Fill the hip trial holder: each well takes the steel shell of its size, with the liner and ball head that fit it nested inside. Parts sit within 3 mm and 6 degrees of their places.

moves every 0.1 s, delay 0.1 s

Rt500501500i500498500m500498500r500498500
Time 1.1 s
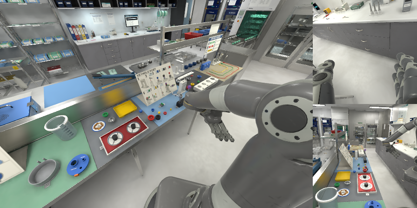C542 R607622345582556489464536414152t500408676i530590678m500590678r470590678e558524274

Rt500493496
Rt500504501i500495501m500486504r500482505
Rt500505502i500494501m500485504r500482505
Rt500508503i500493501m500486504r500482505
Rt500506502i500494501m500490502r500482503
Rt500505501i500494500m500493500r500481502
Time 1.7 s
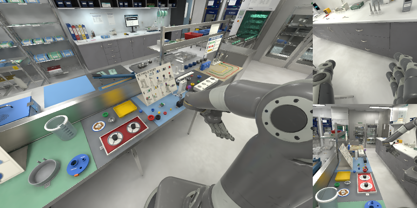C542 R607622345582556489464536414141t500411677i530583679m500575682r470572683e558524274

Rt500505501i500494501m500494500r500481502
Rt500506501i500494500m500495499r500482500
Rt500507501i500493500m500494499r500482499
Rt500507501i500494500m500494500r500482499
Rt500508501i500494500m500493500r500482498
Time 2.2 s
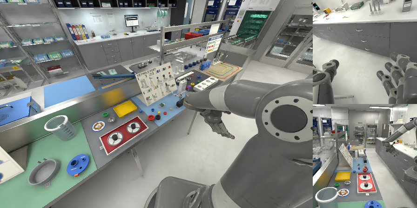C542 R607622345582556489464536414121t500419679i530573680m500564682r470543685e558524274

Rt500508500i500494499m500494499r500482497
Rt500509500i500494499m500495499r500482496
R500498500t500510500i500495499m500495499r500483495
R500493500t500511499i500494499m500495498r500483494e500493500
R500487500t500512499m500495498r500484493e501486501
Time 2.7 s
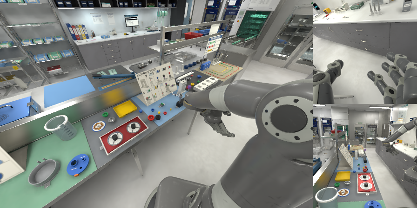C543 R607622345582556489464535414101t500431679i530563679m500555681r470516681e558524274

R500482500t500512498m500495498r500484492e500481501
R500477500t500512498m500495499r500485492e498479498
R500473500t500510497m500497499r500485491e497478496
R500476499t500506498m500498499r500486490e499479498
R500480500r500489492e500480500
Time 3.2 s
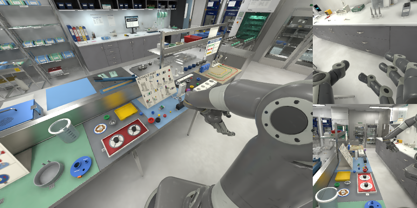C542 R607621345582556489464536414076t500448677i530559678m500548679r470492669e557524273

R501481500r500493493e500480501
R500480500r500495494e501480501
R500479500r500497495e501480500
R500480500r500497495e500480500
R500481500r500498495e500480501
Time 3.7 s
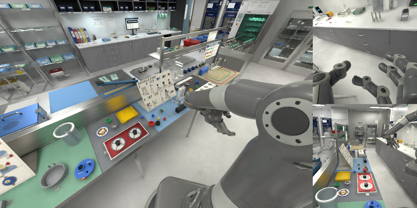C542 R607621345582556489464536414072t500451676i530559678m500547678r470480657e557524273

R500480500r500498495e500480501
R500480500r500498495e501480501
R500480500r500498495e500480500
R500481500r500498495e500480500
R500483500r500499495e502481502
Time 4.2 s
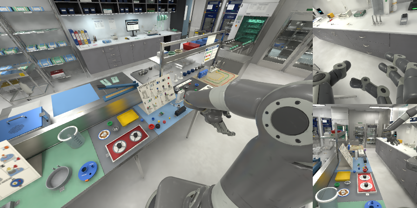C542 R607621345582556489464536414072t500451676i530559678m500547678r470476650e557524273

R500489500r500499495e504484504
Rr500499495
Rr500499495
Rr500499495
Rr500499495
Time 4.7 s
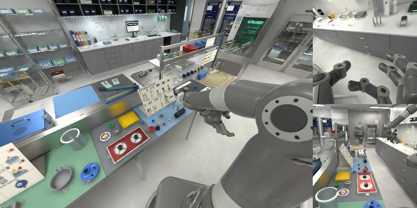C542 R607623345582556489464535414072t500451676i530559678m500547678r470474641e558524274

Rr500499495
Rr500500495 B500500499
Rr500500495 B500500491
Rr500500495 B500500477
R502500500r500500495 B500500462
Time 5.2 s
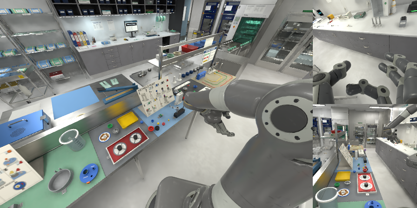C542 R607622345582556489464536414072t500451676i530559678m500547678r470473633e558524274

Rr500500495 B500500449
R501500499r500500495 B500500439
Rr500501495 B500500433
Rr500501495 B500500430
R501500500r500501495 B500500431
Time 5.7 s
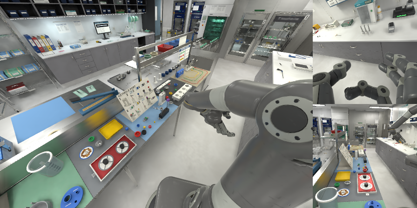C542 R607622344582556489464536414072t500451676i530559678m500547678r470474624e557524274

Rr500501495 B500500434
B500500441
B500500452
R499499500 B500500465
B500500480
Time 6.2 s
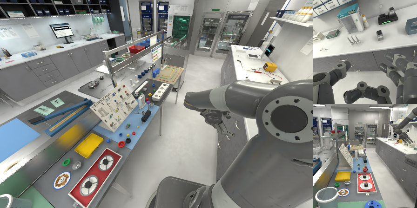C542 R607622344582556489464535414072t500451676i530559678m500547678r470475619e557524274

R498500500 B501500493
B507500500
R499500501 B515500501
B524500501
B532500501
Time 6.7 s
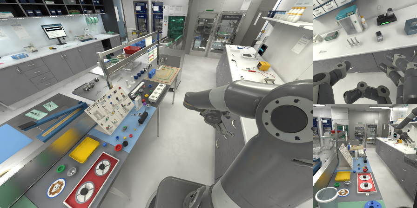C542 R607622345582556489464536414072t500451676i530559678m500547678r470475619e558524273

B540500501
B547500500
B554500500
B559500500
B563500500
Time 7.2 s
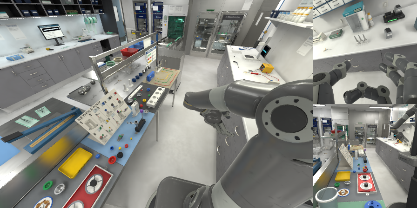C542 R607622345582556489464536414072t500451676i530559678m500547678r470475619e557524271

B566500500
B568500500
B569500500
B569500500
B566500500
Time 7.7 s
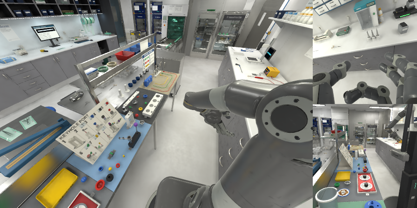C542 R607622345582556489464536414072t500451676i530559678m500547678r470475619e557524270

B564500500
B560500500
B555500500
B549500500
B542500500
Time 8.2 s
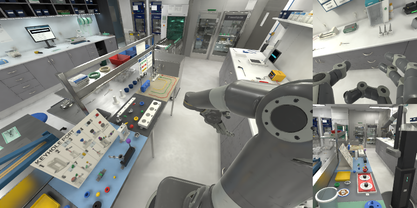C543 R607623345582556489464535414072t500451676i530559678m500547678r470475619e558524274

B535500500
B527500500
B518500500
B509500500
B502500502
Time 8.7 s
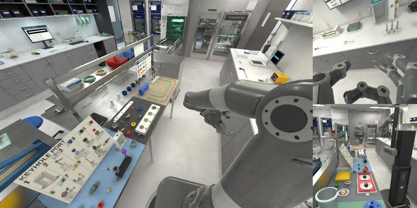C543 R607623344582556489464535414072t500451676i530559678m500547678r470475619e558524273

B499500509
B499500519
B500500529
B500500538
R499500500 B500500546
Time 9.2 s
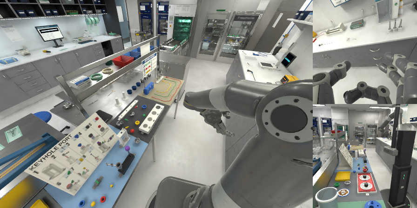C543 R607622345582556489464535414072t500451676i530559678m500547678r470475619e558524274

B500500553
B500500560
B500500566
B500500571
R499499500 B500500574
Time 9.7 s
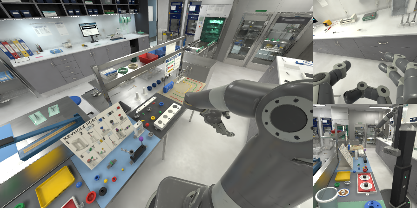C542 R606622345582556489464535414072t500451676i530559678m500547678r470475619e559524274

B500500577
B500500579
B500500580
B500500580
B500500578
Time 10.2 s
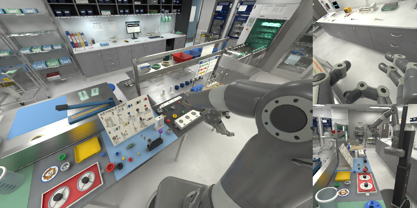C542 R606622345582556489464535414072t500451676i530559678m500547678r470475619e559524274

B500500575
B500500571
B500500566
B500500560
R501500500 B500500553
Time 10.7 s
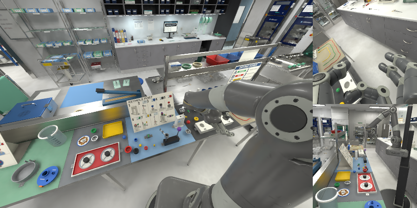C542 R606622345582556489464535414072t500451676i530559678m500547678r470475619e559524274

B500500546
B500500538
B500500529
B500500520
R501500499 B500500510
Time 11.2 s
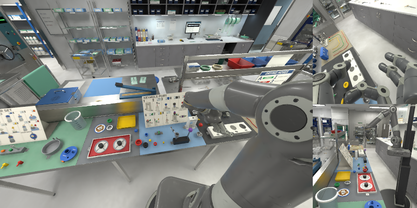C542 R606622345582556489464536414072t500451676i530559678m500547678r470475619e558524274

hold
hold
R501500500
hold
hold
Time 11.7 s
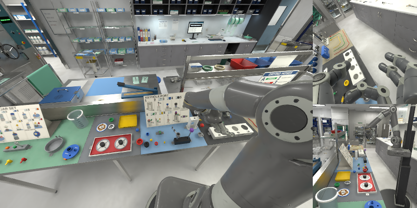C542 R607622345582556489464536414072t500451676i530559678m500547678r470475619e558524274

hold
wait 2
R500500501502501500500
R500501503503502500500
R500501503503502500500
R501501504505503500500
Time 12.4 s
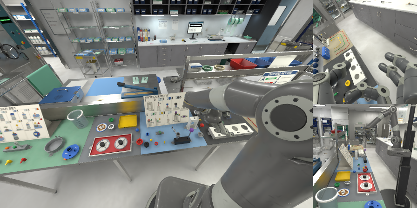C542 R607623345582556489462538415072t500451676i530559678m500547678r470475619e558524274

R501502505506503501500
R501502506507504501500
R501502507508505501500
R500502508509505500500
R500503509510506500500e509503506
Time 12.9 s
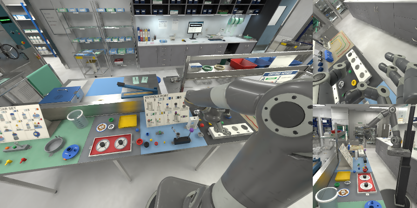C543 R607624349580559490456548424072t500451676i530559678m500547678r470475619e560525276

R501503510511507501500e511503506
R502503510511508502500e509503505
R502503510512508501500e508503505
R501504511514509501500e509503506
R501504512514510502500e510503506
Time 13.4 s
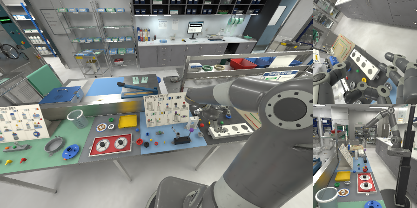C542 R608625354578562492445562444072t500451676i530559678m500547678r470475619e565526279

R502504513515510502500e511504506
R503504514516511502500e511505505
R503504514516512502500e511505506
R503504514517513502500e512505506
R503504514518514503500e513505506
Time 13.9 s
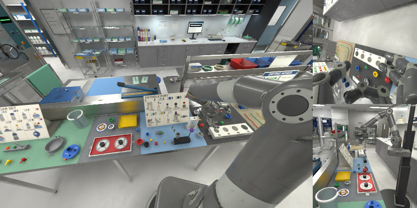C542 R609628362574567494434572478072t500451676i530559678m500547678r470475619e571529283

R504504515518514503500e514506505
R504504515518515504500e514507505
R504504516519516504500e514507505
R505504515519517504500e515507505
R506504515519518504500e516508505
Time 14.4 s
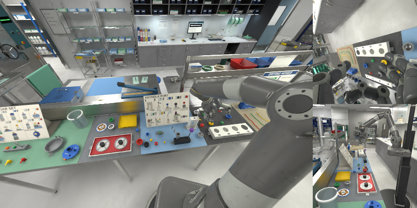C543 R610630369569572497430568520072t500451676i530559678m500547678r470475619e578533286

R507503515520519504500e516508504
R507503515520519505500e516509503
R507503515520520505500e517509503
R509502515520521505500e517510503
R510502515519522505500e517510502
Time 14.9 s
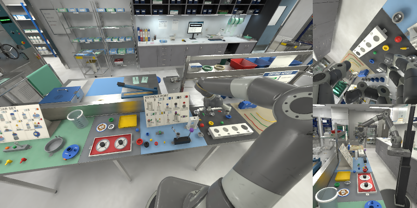C542 R614632379561579501444543571072t500451676i530559678m500547678r470475619e587538289

R510502514519522506500e517510502
R510502514520522506500e517510500
R512502512519523506500e518511500
R513501512519524507500e518512500
R514501512519524507500e517512499
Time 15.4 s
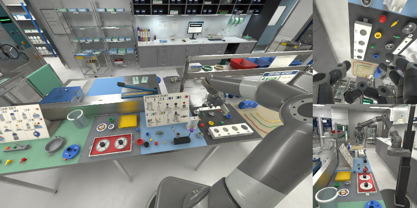C542 R620633386554584505480507598072t500451676i530559678m500547678r470475619e597544290

R514501512518524507500e517512499
R515500510517525507500e517512499
R516500510517525507500e516512498
R517500509517525507500e516513497
R517500508516525508500e516513496
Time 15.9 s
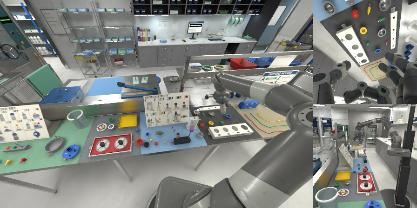C542 R628634393546588510529474592072t500451676i530559678m500547678r470475619e606550290

R518500507515525508500e516512496
R518499507515525508500e515512496
R519500505515525508500e515512495
R519500504514524508500e514513494
R520499504513523507500e513512495
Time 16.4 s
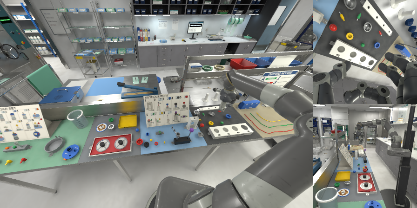C542 R638634396538591516572460557072t500451676i530559678m500547678r470475619e614557288

R519500503512523507500e513512495
R519500502512523508500e512512495
R519500501511522508500e511512494
R519500501510521507500e511512494
R519500500510520507500
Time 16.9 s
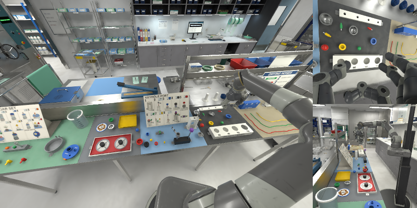C542 R649633398532592520593465511072t500451676i530559678m500547678r470475619e621564285

R517501500510519507500
R517500499509519506500e508509495
R516500498508518506500e509511495
R516501498507516506500
R515501498507515506500
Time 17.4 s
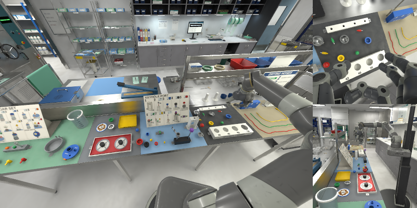C543 R658634397529592525593479471072t500451676i530559678m500547678r470475619e626570282

R513500498506514506500
R513500498505513505500e506508496
R512501498505512504500
R510501498505510504500
R509500498504509503500
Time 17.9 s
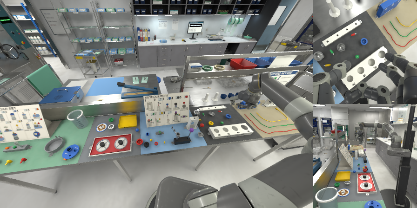C542 R665634396526592528584492446072t500451676i530559678m500547678r470475619e629574280

R507500498503508503500
R506501498502506503500
R505501498502505502500
R504500499502504501500
Re502504499
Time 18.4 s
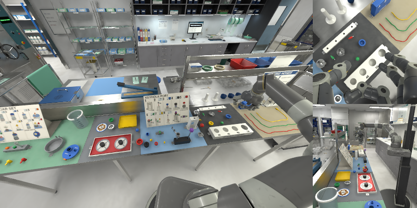C542 R669635395525592529577500436072t500451676i530559678m500547678r470475619e630575279

R500500500
hold
hold
hold
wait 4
R498487503
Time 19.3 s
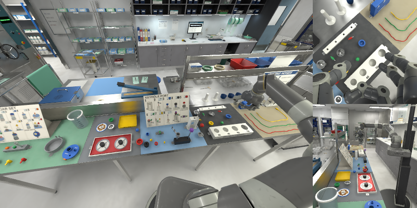C542 R669634395525592530576500435072t500451676i530559678m500547678r470475619e631576278

R495475508
R487471519
R480476531500499500500
R475488541500498500500e484502539
R473503544500498500500e485510540
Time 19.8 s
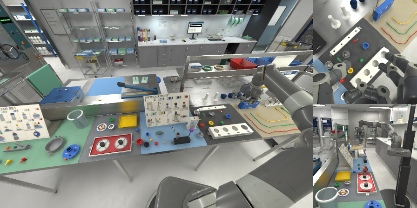C542 R664623404525592530577500436072t500451676i530559678m500547678r470475619e625572287

R475520540500498499500e489517534
R479533533501498499500e494519525
R485544524501498499500e501522515
R490549516501498499500e506524509
R493553512501498500500e508526505
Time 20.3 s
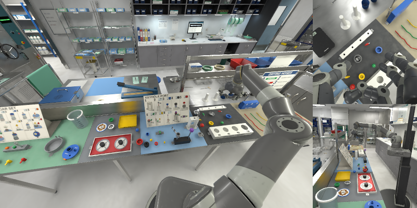C543 R652636423524592531579500439072t500451676i530559678m500547678r470475619e620581305

R494554510501498500500e508527504
R494553509501498500500e507527504
R493552509501498500500e505527505
R494549508501498499500e504527505
R495544508501498499500
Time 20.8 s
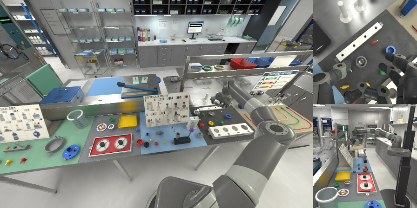C542 R648665429523592532581500442072t500451676i530559678m500547678r470475619e623596309

R496535506
R497526504501499500500
R498514502
hold
hold
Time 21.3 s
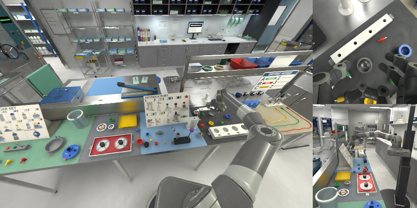C543 R646682432523591534583500444072t500451676i530559678m500547678r470475619e623605311

hold
hold
hold
R500510499
R499521498
R499525499
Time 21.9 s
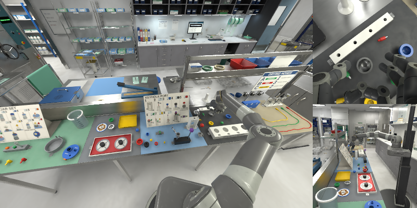C542 R646686432523591534583500444072t500451676i530559678m500547678r470475619e624606312

R499523500
R499519499e501513502
R500514499e501510501
R500508500e500505501
Re500502500
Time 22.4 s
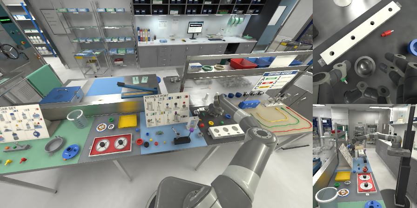C543 R646696432523591534583500444072t500451676i530559678m500547678r470475619e624612312

R500499500
hold
hold
hold
Rt500512500i500487500m500488500
hold
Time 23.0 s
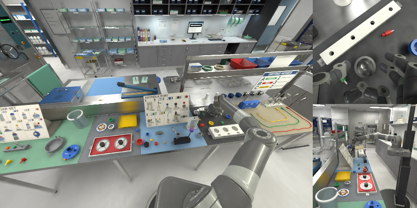C542 R646696432523591534583500444072t500451676i530559678m500546678r470475619e624612312

Ri500490500
hold
Rt500504500m500495500
Rt500506500m500493500
Rt500508499m500491499
Rt500509499m500489499
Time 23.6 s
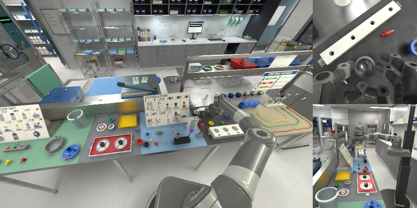C542 R646696432523591534583500444051t500462676i530547678m500537679r470475619e624612312

Rt500510498m500488497
Rm500486497
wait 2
R501488498
R503474496
R509464488500502500500
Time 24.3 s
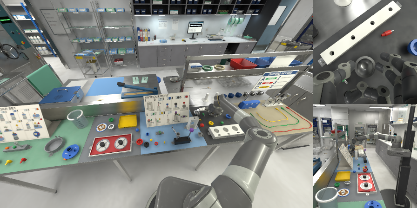C543 R646694431523591534583500444050t500463676i530547678m500536679r470475619e624611311

R515463478500504500500e512479479
R523472468500505501500e516481472
R529484461499505501500e517485466
R531492458499505500500e518491462
R531498457500505500500e517493463
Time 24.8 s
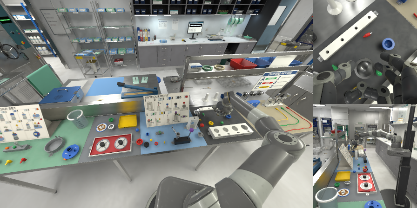C542 R656678418525591532579500438048t500464676i530547678m500535679r470475619e631600298

R531500457500505500500e514493463
R531501457499505501500e512496465
R528502461499504501500
R525504466500504500500
R520506473500503500500
